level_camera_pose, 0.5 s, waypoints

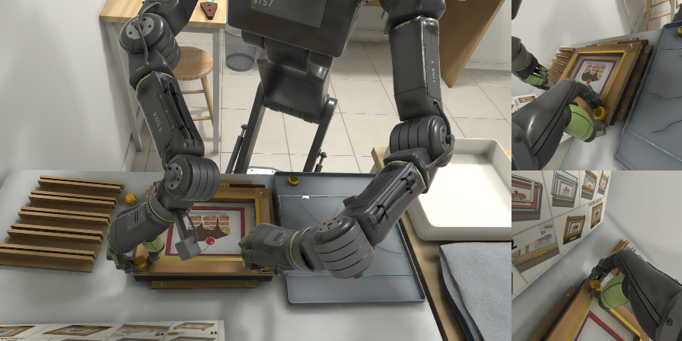R -156 596 292, 1 100 -1, -97 1 -24, 14, tips 13 32 123, 25 59 125, 6 64 125, -9 40 58, -21 41 52. L 73 596 300, 0 100 -1, 82 0 -58, 34, tips 15 -22 124, 24 -71 125, 6 -71 125, -9 -41 66, -22 -39 59. Base. Camera 1452, 7 75 66, 100 -9 0
R461649323501600499403501476014t500500500i500500500m500500500r500500500l500500500 L518649325500600499582500442034t500500500i500500500m500500500r500500500l500500500 B500500500

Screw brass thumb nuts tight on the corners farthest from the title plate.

R460650324501600499402501478022t498495500i499503500m501505500r500499501l500499501 L518649325500600499582500442041t500503500i500496501m500496501l500500501
